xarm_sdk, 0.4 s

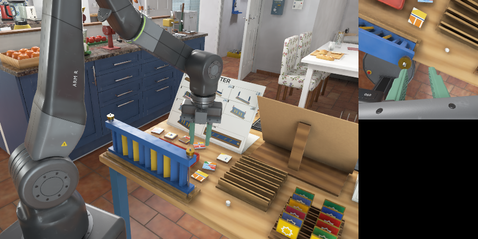R 400 -240 1020, 0 0 -100, 27 -96 0, 34. Base. Camera -245 -451 1429, 82 35 -45, 41 -91 3
arm.set_servo_cartesian([400.5, -240.5, 1020.1, -179.9, -0.1, 15.7])
arm.set_gripper_position(266)
base.move(0.0, 0.0, 0.0)

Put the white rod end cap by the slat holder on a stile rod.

arm.set_servo_cartesian([407.3, -318.4, 971.8, -180.2, 0.1, 9.5])
